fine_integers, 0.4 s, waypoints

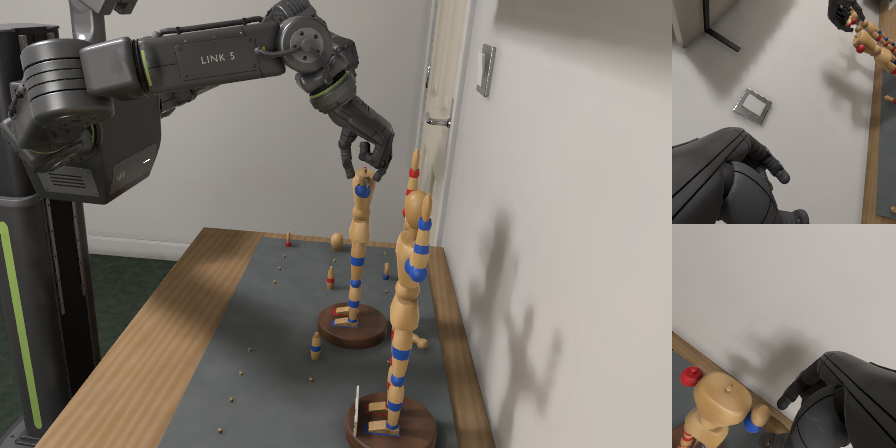R 627 -297 307, -3 15 -99, 100 8 -2, 15, tips 13 19 105, 12 58 106, 6 37 55, -8 34 50, -18 34 45. L 542 167 371, 42 1 -91, -72 61 -33, 17, tips 13 -19 104, 12 -60 105, 6 -37 62, -8 -33 55, -18 -33 50. Base. Camera 672 -1070 538, -10 92 -38, 99 13 6
62687,-29737,30717,-20472,-22087,-1317,1545,1324,1934,10458,1250,5764,10559,575,3714,5547,-802,3393,4975,-1817,3379,4487,54178,16665,37122,-12079,24552,-2579,1669,1260,-1910,10417,1223,-5999,10542,556,-3680,6238,-820,-3338,5496,-1803,-3268,4951,0,0,0

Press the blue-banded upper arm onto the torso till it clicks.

60516,-28907,31482,-20640,-23626,-32,1779,1304,1818,10452,1227,6068,10552,475,3686,6147,-805,3383,5473,-1777,3303,4724,54172,16671,37121,-12083,24555,-2593,1698,1280,-1971,10417,1216,-5982,10538,553,-3681,6249,-821,-3338,5498,-1783,-3263,4924,-1,14,3
